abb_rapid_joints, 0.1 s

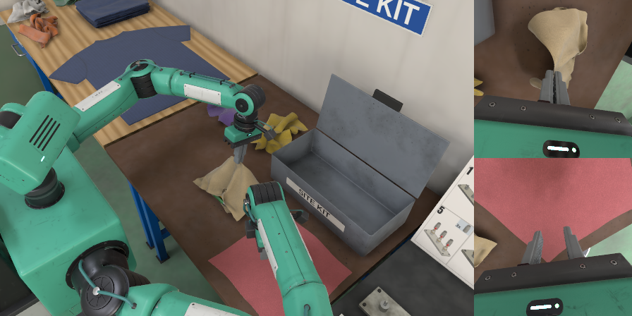R joints 114 62 -111 129 -80 84 -86, 439 -272 94, -1 0 -100, -50 -87 1, 35. L joints 95 14 -85 83 105 -100 -19, 570 -10 140, -20 0 -98, -98 1 20, 2. Torso joints 504. Base. Camera 49 -682 1012, 43 56 -71, 78 -62 -2
T_ROB_R: MoveAbsJ [114.1,62.0,-110.6,128.9,-80.5,84.1,-85.6], vmax, fine, tool0;
T_ROB_R: g_MoveTo 34.8;
T_ROB_L: MoveAbsJ [95.3,14.1,-85.2,83.4,105.1,-100.4,-19.3], vmax, fine, tool0;
T_ROB_L: g_MoveTo 1.9;
Set_torso [504.0];
Set_base [0.0,0.0,0.0];

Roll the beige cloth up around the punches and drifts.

T_ROB_R: MoveAbsJ [112.7,59.5,-109.5,129.3,-80.5,83.2,-91.9], vmax, fine, tool0;
T_ROB_L: MoveAbsJ [95.4,14.1,-85.2,83.3,105.1,-100.5,-19.3], vmax, fine, tool0;
T_ROB_L: g_MoveTo 0.6;
